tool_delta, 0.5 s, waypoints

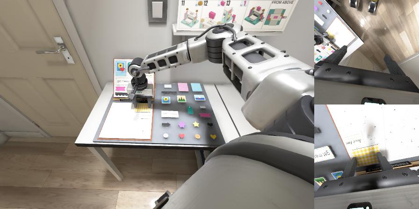R -74 444 421, 0 100 0, -100 0 4, 59. L -290 58 142, 0 100 0, -82 0 -57, 110. Base. Head -35 46. Camera 1287, 0 72 69, 100 0 0

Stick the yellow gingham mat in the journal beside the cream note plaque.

R500500508500500500487 L500500500 B500500500 E502499
